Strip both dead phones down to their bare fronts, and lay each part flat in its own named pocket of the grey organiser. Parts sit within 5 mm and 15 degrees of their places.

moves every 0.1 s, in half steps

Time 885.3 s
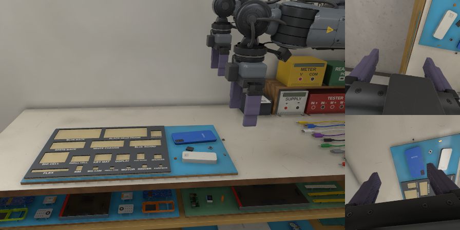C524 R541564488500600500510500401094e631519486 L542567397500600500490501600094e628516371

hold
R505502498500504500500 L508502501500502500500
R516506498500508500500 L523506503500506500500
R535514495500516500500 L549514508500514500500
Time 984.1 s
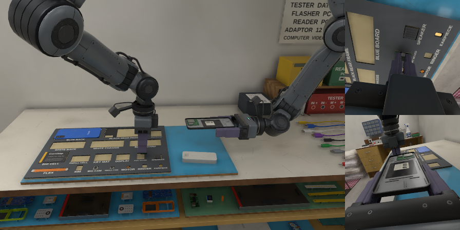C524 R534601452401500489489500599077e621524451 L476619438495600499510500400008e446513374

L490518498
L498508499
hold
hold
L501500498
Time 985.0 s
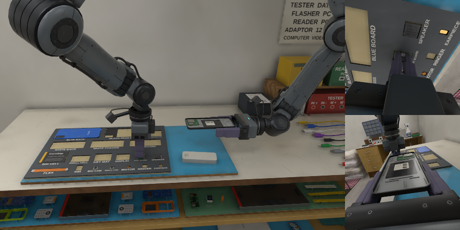C524 R535601452401500489489500599077e621524451 L474622437495600499510500400008e445513375

hold
hold
hold
hold
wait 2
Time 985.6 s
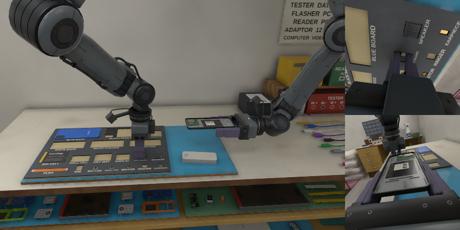C524 R535601452401500489489500599077e621524451 L474622437495600499510500400014e445514375

R499500502504500500500 L500490500
R498498506508500501500 L502480501503500499500
R495496513518500503500 L508474508509500499500
R492494518527500503500 L515474515519500502530
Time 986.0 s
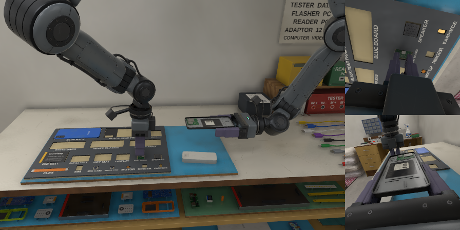C524 R534601454401499489489493599077e621524452 L475618438495600502510503401014e444512373

R491494522532500503500 L526474522527500503500
R491494520533500503500 L533474525534500501500
R491492522533500503500 L534474527538502503500
R490492524533500503500 L534472527540502504500
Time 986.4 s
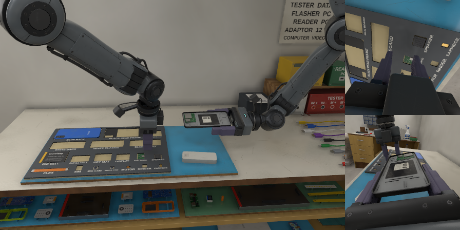C524 R532600458401500489490471595077e623524453 L481614442494597522509523403041e440508370

R492494525533502503500 L534472527540500504500
R491494522533502505500 L534470527540500504500
R491494522533500505500 L534470527540502504500
R490492524535500504500 L533470525540502504500
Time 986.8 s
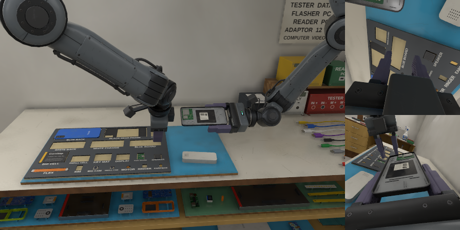C524 R530599463401500490492448585077e624523456 L488607448492587549508550414044e442510369

R492492525535500504500e513494516 L535470526540500504500
R493494521533500503500 L535468526538500503500
R491494522533500503500 L535468526539500501500
R488494523533500503500 L533468525540500504500
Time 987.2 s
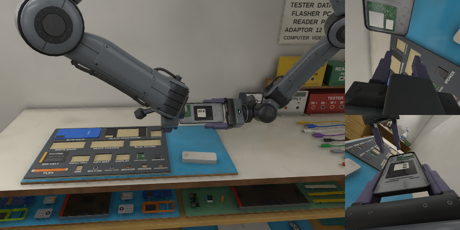C524 R528597469401500490493425566077e626523459 L497600455491566574506575434044e450514368

R490492524533500503500 L534468521540500504500
R493494521533500503500 L536468522538502503500
R491494520532500503500 L534468521536502502500
R491494520529500504500 L532468522536500502500
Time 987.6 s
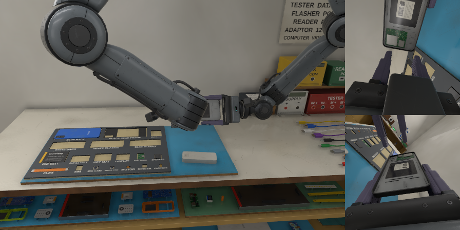C524 R526596473401500489495412547077e626522462 L503593459491545589504589455044e460518369

R496496516521500502500 L526476520530500502500
R497498507513500501500 L518484519521500502500
R497498503 L507496518511500500500
R497498501502500501500 L501504522504500500500
